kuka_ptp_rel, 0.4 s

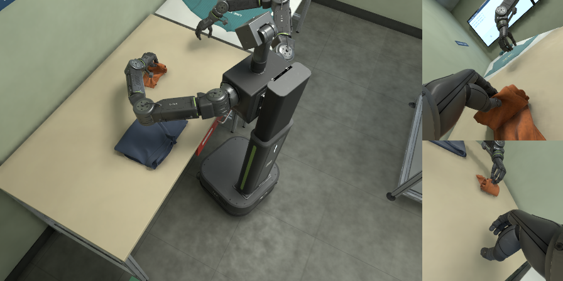R joints 114 49 -121 99 122 -42 -29, 535 -152 916, 0 1 -100, 44 90 0, 38, tips 13 14 104, 18 65 105, 3 64 105, -10 65 102, -24 67 92. L joints 74 55 -81 86 140 -42 -65, 577 162 888, 14 -46 -88, -36 80 -47, 1, tips 14 -29 105, 18 -44 106, 4 -43 107, -11 -39 103, -23 -39 92. Torso joints 619. Base. Camera -481 847 2158, 35 -39 -86, -69 -72 5

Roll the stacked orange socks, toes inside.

R: PTP_REL {A1 -0.15, A2 -0.02, A3 -0.04, A4 -0.03, A5 -0.04, A6 0.13, A7 -0.07}
R: GRIP(37.5)
L: PTP_REL {A1 -16.80, A2 2.79, A3 15.34, A4 0.73, A5 8.14, A6 -0.29, A7 -12.75}
L: GRIP(0.0)
SET_torso({t1 1.2})
